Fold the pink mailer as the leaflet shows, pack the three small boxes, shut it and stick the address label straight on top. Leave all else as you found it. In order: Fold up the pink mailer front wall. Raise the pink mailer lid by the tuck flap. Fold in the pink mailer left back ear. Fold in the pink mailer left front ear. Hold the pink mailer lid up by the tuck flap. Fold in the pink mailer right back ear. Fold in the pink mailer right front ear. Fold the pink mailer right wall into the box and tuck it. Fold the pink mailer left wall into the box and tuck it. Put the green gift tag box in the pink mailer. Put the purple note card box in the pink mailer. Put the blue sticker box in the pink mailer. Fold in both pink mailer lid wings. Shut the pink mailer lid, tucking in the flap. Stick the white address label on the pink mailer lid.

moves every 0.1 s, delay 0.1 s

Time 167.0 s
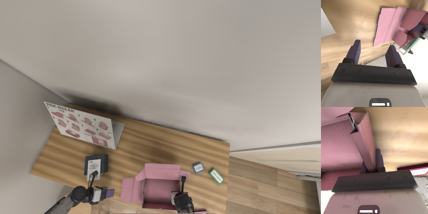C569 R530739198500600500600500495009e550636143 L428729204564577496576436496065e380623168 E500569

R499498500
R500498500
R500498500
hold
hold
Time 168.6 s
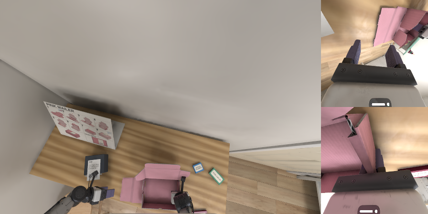C569 R530741198500600500600500495010e550637144 L428729204564576496576436496065e380623168 E500569

R501517500
hold
hold
hold
hold
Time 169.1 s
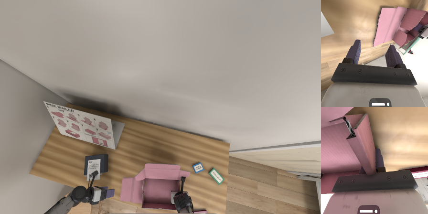C569 R530742198500600500600500495010e550637144 L428729204564576496576436496065e380623168 E500569

hold
hold
hold
hold
hold
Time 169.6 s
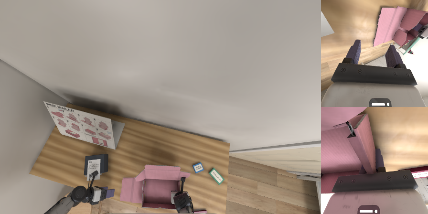C569 R530741198500600501600500495010e550637144 L428729204564576496576436496065e380623168 E500569

hold
R501512501499500500506
R500508502
R500504503
R500500504
R500497503500500503500
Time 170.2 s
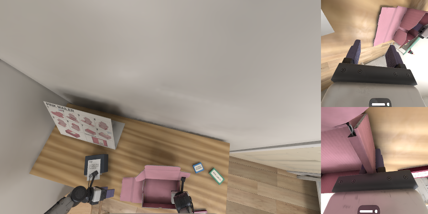C569 R530741198500600500600500495010e550637144 L428728203564576496576436496065e379623168 E500569

R501494501500500506500
R501491499500500509500
R501490500501500510500
R501489500501500510500
R501490500501500510500
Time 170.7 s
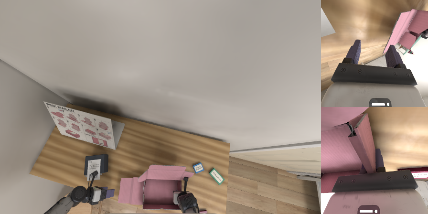C569 R530737199487599501599513495009e557636143 L428728204564577496576436496065e379623168 E500569

R501491500500500510500
R500493500500500508500 L502501500
R500496500 L511500501
L520499501
L525499500
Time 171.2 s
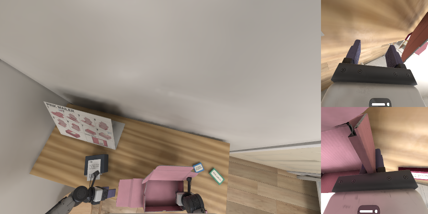C569 R530733199474597501597526495009e566635141 L431728204564577496576436496065e380623168 E500569

L525498500
R500504500500500498500 L520487500
R499506500500500495500 L513478500
R498507500500500494500 L507486499
R499508500500500493500 L505500499
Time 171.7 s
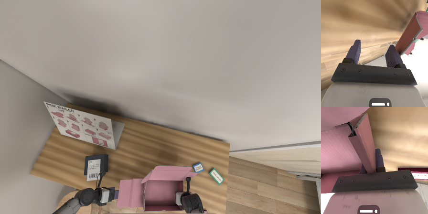C569 R530735199479598501598521495009e564635142 L441722204564577496577436495065e380623167 E500569

R501508500500500492500 L507506500
R499507500500500492500 L507506500
R499507500500500492500 L508506500
R500507501500500492500 L509506500
R500507501499500493500 L511506499
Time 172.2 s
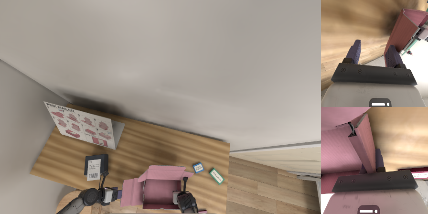C569 R530739199492600501600508495009e555636143 L445725204564576496576436496065e382625167 E500569

R500507500499500493500 L514505498500500501500
L521495498500500504500
L528483498500500507500
L534481498501500509500
L536485498501500509500
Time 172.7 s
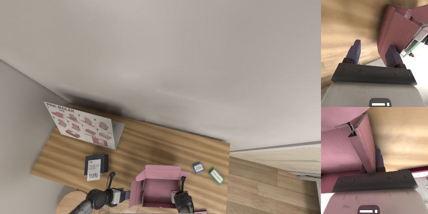C569 R530741199500600500600500495009e550637144 L456722203559581496581441496065e387628164 E500569

L538491499501500508500
L538498499500500506500
L531505499500500503500
L522510499
L515513499
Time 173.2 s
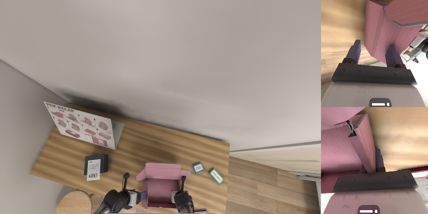C569 R530741199500600500600500495009e550637145 L474720202550587497587450495065e405634153 E500569

L513513499e517508500
L512513499
L510512499
L507511500500500502500
L505510500500500505500
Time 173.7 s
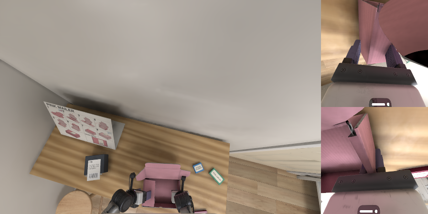C569 R530741199500600500600500495009e550637145 L480727202550587497587450495065e413638154 E500569

R499500500 L504512499500500509500
L502513499501500512500
L500513500501500515500
L498511500501500516500
L499507500500500510500
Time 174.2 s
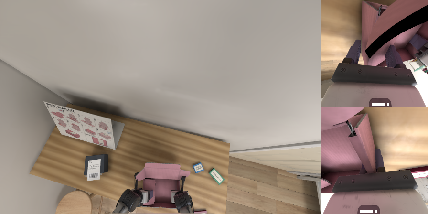C569 R530741199500600500600500495009e550637145 L482733202532595498595468495065e424640152 E500569

hold
hold
hold
L499503500501500504465
L498505500501500508500
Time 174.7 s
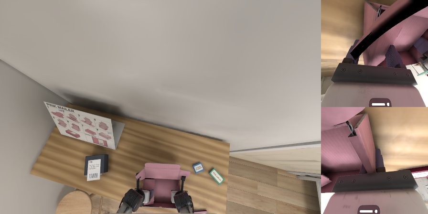C569 R530741199500600500600500495009e550637145 L482734201526597498596474495065e429641151 E500569

L499505500500500510500
L499505500500500510500
L498507501501500509500
L496509500501500509500
L497509500500500509500
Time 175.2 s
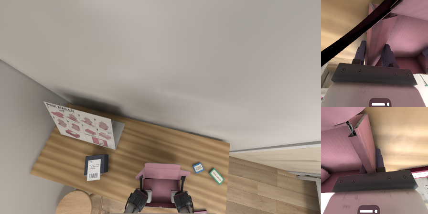C569 R530741199500600500600500495009e550637145 L480737202509600500599491494036e437641150 E500569

L500509500500500507500
L500506501500500504500
hold
L500501500
hold
L500500500500500500490
L498500500500500500490
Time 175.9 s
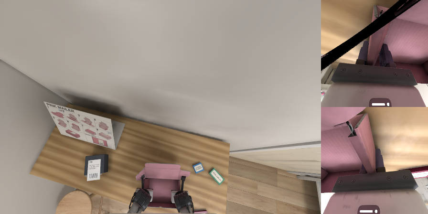C569 R530741199500600500600500495009e550637145 L480740202500600500600500495030e442642151 E500569

L497499500500500500490
L496499500500500500490
L497499500500500501490
L496499500500500501490
L497499500500500501491
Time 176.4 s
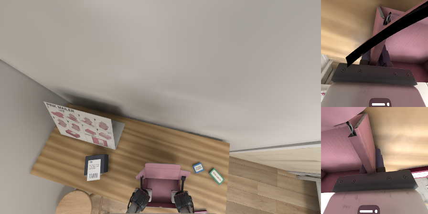C569 R530741199500600500600500495009e550637145 L479739202501600500600499495020e441642150 E500569

L498499500
L500499500
L500498500
L500498500501500501497
hold
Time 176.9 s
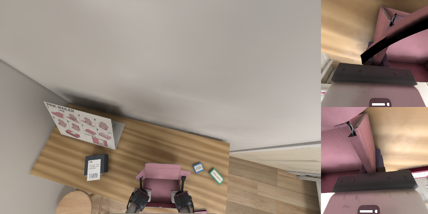C569 R530741199499600500600501495009e550637145 L477739202500600499600500495010e440642150 E500569

L501499500
L501499500500500499500
hold
hold
R500501500500500499511 L500502501
L500504501
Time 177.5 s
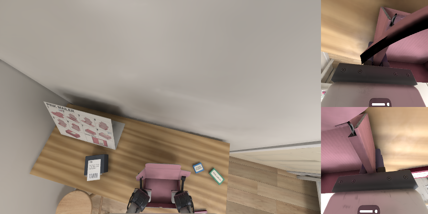C569 R530741199500600500600500495009e550637145 L477738202499600500600501495009e441641150 E500569

L500505501
L500506500
R499502500 L500509500
R500504500 L500512500
R500505500 L500513500
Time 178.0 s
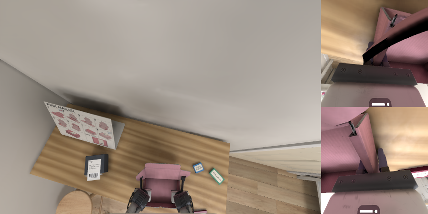C569 R530741199500600500600500495020e550637145 L477740202500600500600500495010e441642150 E500569

R500506500 L500514500
R500507500 L500515500
R500508500 L500516500
hold
hold
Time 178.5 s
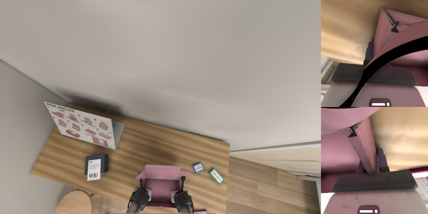C569 R530742199500600500600500495020e550637145 L477742202500600500600500495009e441643151 E500569

R500504499
R500501499
R501501499
hold
R501501500
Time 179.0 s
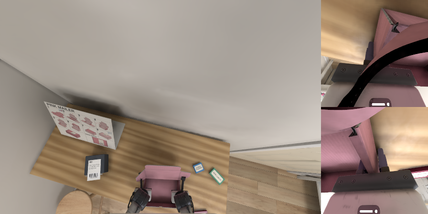C569 R530741199500600500600500495020e550637145 L477741202500600500600500495009e441643151 E500569

hold
hold
R501500500 L501500501500500500500
hold
hold
hold
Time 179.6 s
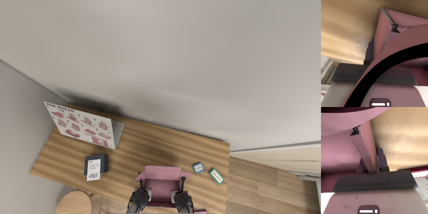C569 R530741199500600500600500495020e550637144 L478741202500600500600500495009e441643151 E500569

hold
R500500500 L500500500
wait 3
R500501500500500500540 L500500500500500500540
R500501500500500500540 L500500500500500500540
R500500500500500500540 L500501500500500500540
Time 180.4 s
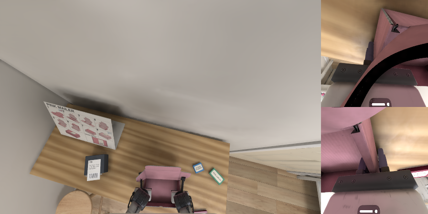C569 R530741199500600500600500495021e550637144 L478741202500600500600500495010e441643151 E500569

R500500500500500500540 L500501500
R500500500500500500536
L500501500500500500479
hold
hold
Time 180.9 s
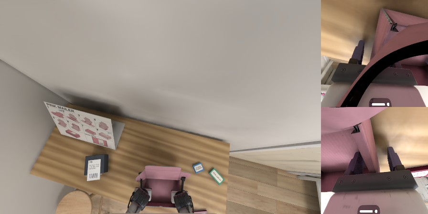C569 R530741199500600500600500495066e550637144 L478741202500600500600500495049e441643151 E500569

hold
hold
hold
hold
hold
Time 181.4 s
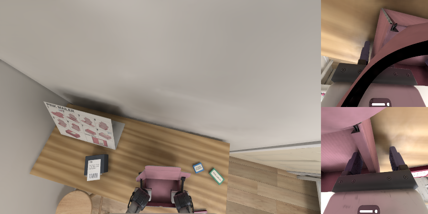C569 R530741199500600500600500495070e550637144 L478741202500600500600500495021e441643151 E500569

hold
R500488500 L500488500500500500540
R500474500 L500474500500500500540
R500460499 L500460499500500500540
R502452500500499500500 L498452500500501500540
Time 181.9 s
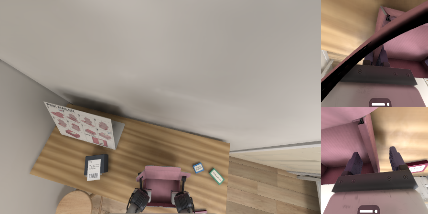C569 R530733199500600500600500495070e550634141 L478734202500600500600500495011e440641148 E500569

R513455499500497500500 L491451500501506499540
R527464498500494500500 L481455501501512497540
R541480498500490500500 L467465502502520495538
R550494498500487500500 L456475503502527493500
R554501498500487500500 L451481502503530492500
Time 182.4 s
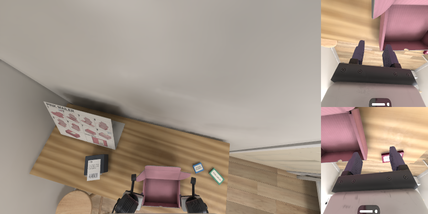C569 R543715198500600500600500506070e560625132 L467711203506600502596495473052e425632141 E500569

R555502498500487500500 L450482503503531492500
R554502501500486500500 L451482502502530492500
R553502507500485500500 L454483503502528493500
R549501519500483500500 L471489502502518495500
R544501528500482500500
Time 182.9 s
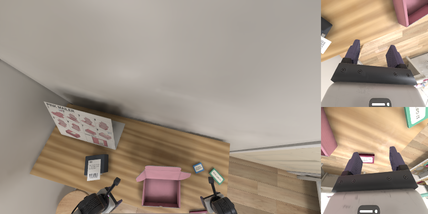C569 R572716199500600500595500533070e591622136 L442701204520598499567486427068e382617157 E500569

R541500537500481500500
R535502540500482500500
R527512537500484500500
R521524528500487500500 L499500500
R512533516500493500500
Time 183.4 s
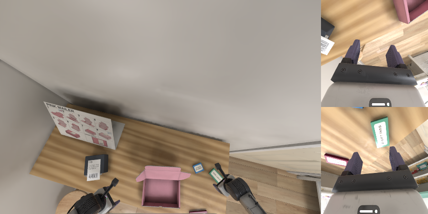C569 R591720218500600500579500561070e615625155 L442701204521598499565485426068e378614159 E500569

R505535506500497500500
R500523500
R500507500
hold
hold
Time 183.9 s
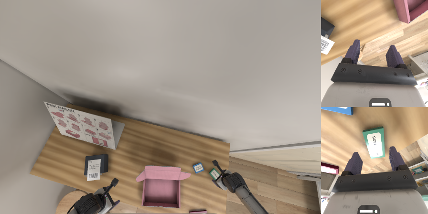C569 R593731221500600500576500565070e614631163 L442701204521598499565485426068e378614159 E500569

R500514502
R501527503
R500527503
R500519501
R500510500
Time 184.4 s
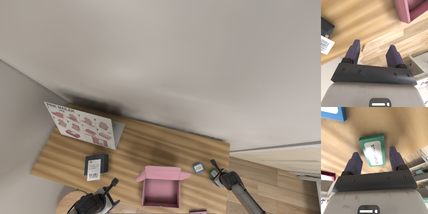C569 R593741222500600500576500565070e611636167 L441701204521598499565485426068e378614159 E500569

R500503500
hold
hold
R500500500500500500476
hold
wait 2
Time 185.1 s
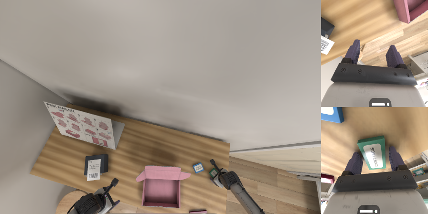C569 R593742222500600500576500565064e610637168 L441701204521598499565485426068e378614159 E500569

hold
hold
Re504499503
Re514496510
Re521493517
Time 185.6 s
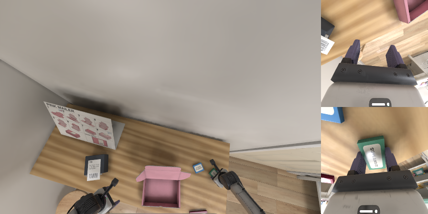C569 R593742222500600500576500565049e610637168 L441701204521598499565485426068e378614159 E500569

Re522492521
Re520492521
Re519493522
Re517493522
Re515493522
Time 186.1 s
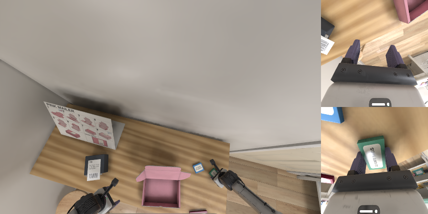C569 R593742222500600500576500565049e621633178 L442701204521598499565485426068e378614159 E500569

R500491500e515490514
R500479500e516485504
R500464499e520478498
R500453499
R495453492500503500500
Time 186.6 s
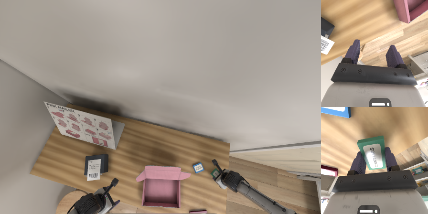C569 R593731222500600500576500565049e630626184 L441701204521598499565485426068e378614159 E500569

R487459482500508500500
R477474470500512500500
R471489461500516500500
R466498458500518500500
R463500460500518500500
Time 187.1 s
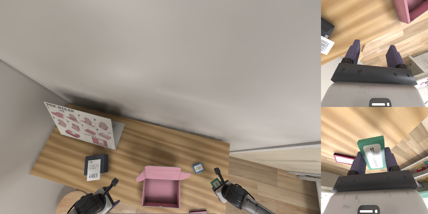C569 R583716208500600500588500548049e634616173 L441701204521598499565485426068e378614159 E500569

R457501470500516500500
R452501481500513500500
R447500492500511500500
R447500500500509500500 L500500500
R446500505500507500500
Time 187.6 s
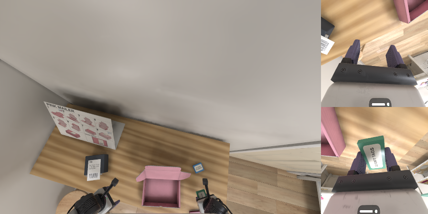C569 R561716197500600500597500526049e615625155 L441701204521598499565485426068e378614159 E500569

R446500505500507500500e454525493
R446500504500507500500
R446500505500508500500
R446500505500508500500
R446500505500507500500
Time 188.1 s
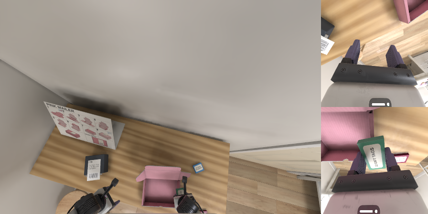C569 R529716200500600500600500510049e588637150 L442701204521598499565485426068e378614159 E500569

R447500504500507500500
R447500504500507501500e452509505
R450505504500507501500e456508509
R455512505500506500500e459508512
R470524502500504500500
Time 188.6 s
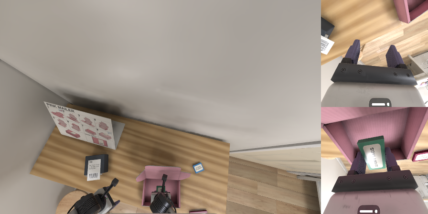C569 R501718202500600500600500497049e562643152 L442701204521598499565485426068e378614159 E500569

R487536501
R500542500
R502541500
R500531500
R500521500
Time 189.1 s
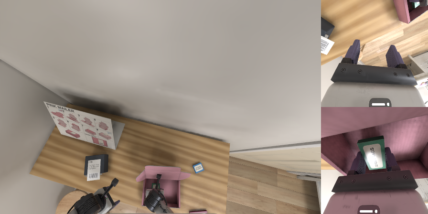C569 R495737203500600500600500494049e552648160 L442701204521598499565485426068e378614159 E500569

R501512500
hold
hold
R500500500500501500519
hold
hold
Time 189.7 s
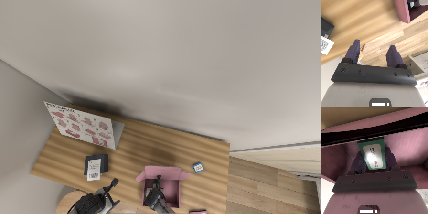C569 R495741203500600500600500494049e550649163 L442701204521598499565485426068e378614159 E500569

hold
R500500500
hold
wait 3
R500491500
R500479500
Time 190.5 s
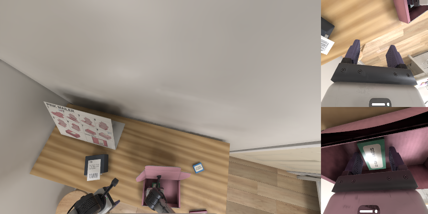C569 R495741203500600500600500494068e550649163 L442701204521598499565485426068e378614159 E500569

R500465499e509493485
R500454499500499500500
R508452496500494500500
R518458490500486500500
R532473484500477499500
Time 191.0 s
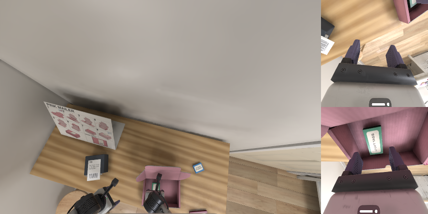C569 R496722202499600500600501497068e556645155 L441701204521598499565485426068e378614159 E500569

R541490478500469499500
R547499475500464500500
R549502474500463500500
R549502475500464500500e564489515
R548501475499464500500
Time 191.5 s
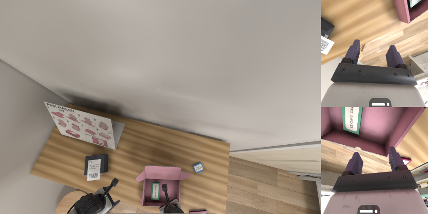C569 R517715190500600500586500551068e585641153 L442701204521598499565485426068e378614159 E500569

R548501475499464500500
R548501474500464500500
R548502474500464500500
R548502475500464500500
R542510478500468500500
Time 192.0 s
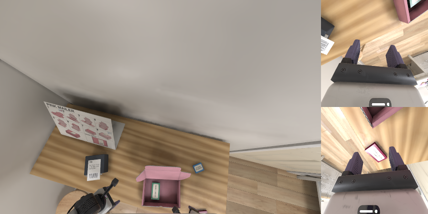C569 R541716178500600500541500591068e614631163 L442701204521598499565485426068e378614159 E500569

R534521482500474500500
R521531489500484500500
R510536495500493500500
R502527498
R499511500
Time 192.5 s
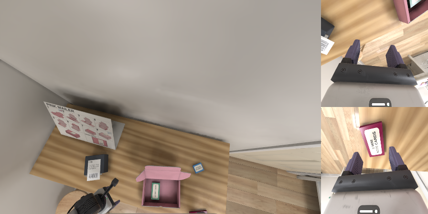C569 R559728168500600500495500600068e621629169 L442701204521598499565485426068e378614159 E500569

hold
hold
R501514500500500500510
R502527500500499500500
R500527501
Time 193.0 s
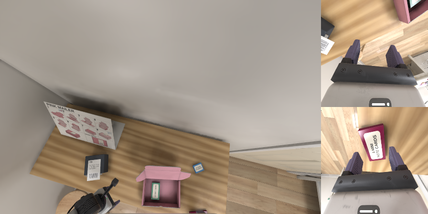C569 R559733168500600500495500600068e619631169 L442701204521598499565485426068e378614159 E500569

R500519501
R501510500
R500504500
hold
hold
